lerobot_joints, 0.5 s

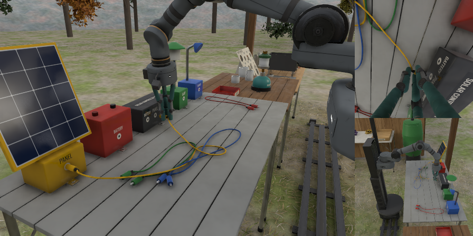R joints 27 -21 60 73 -26 55 18, 654 -164 851, -1 -14 -99, 52 85 -13, 15. Torso joints 789. Base. Camera 215 625 1195, 42 -83 -36, -89 -45 0
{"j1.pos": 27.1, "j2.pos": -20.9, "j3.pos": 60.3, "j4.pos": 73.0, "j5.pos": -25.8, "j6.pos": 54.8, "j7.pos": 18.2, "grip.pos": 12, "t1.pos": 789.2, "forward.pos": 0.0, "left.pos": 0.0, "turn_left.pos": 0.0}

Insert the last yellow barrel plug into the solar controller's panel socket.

{"j1.pos": 24.4, "j2.pos": -17.5, "j3.pos": 64.6, "j4.pos": 63.5, "j5.pos": -26.6, "j6.pos": 60.6, "j7.pos": 14.1, "grip.pos": 0, "t1.pos": 789.2, "forward.pos": 0.0, "left.pos": 0.0, "turn_left.pos": 0.0}
